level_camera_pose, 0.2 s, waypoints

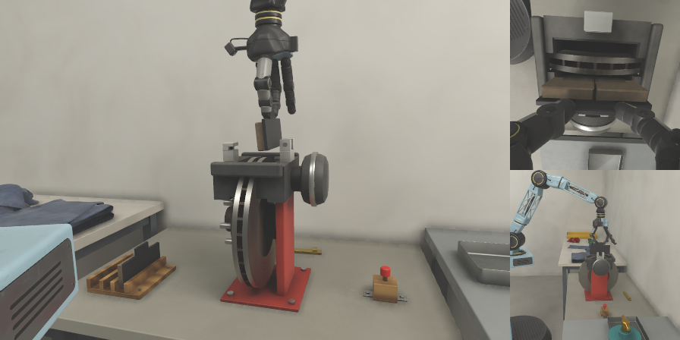R 36 -22 803, 1 100 0, 28 0 96, 43, tips 0 -35 175, 30 103 173, 0 32 178, -30 105 172. Base. Camera 414, 0 15 99, 100 2 0
R509495451501600500528500596043t500500500i500500500m500500500r500500500 B500500500

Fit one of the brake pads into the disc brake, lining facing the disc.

R509498451500600499529501596028t500530489m500456480r500504497
